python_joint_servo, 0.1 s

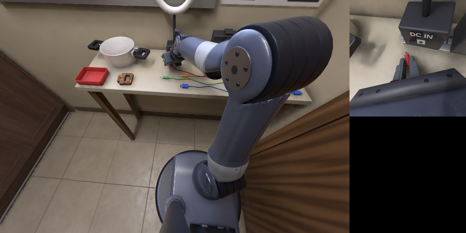R joints -22 24 86 13 28 -18, 590 235 817, 60 35 -72, 50 -86 0, 11. Torso joints 218. Base. Camera 8 159 1228, 51 4 -86, 8 -100 0
arm.servo_j([-0.377, 0.414, 1.496, 0.223, 0.483, -0.308])
arm.gripper.move(0.011)
torso.move(0.218)
base.move(0.000, 0.000, 0.000)

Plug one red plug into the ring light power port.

arm.servo_j([-0.388, 0.385, 1.495, 0.179, 0.517, -0.247])
arm.gripper.move(0.000)
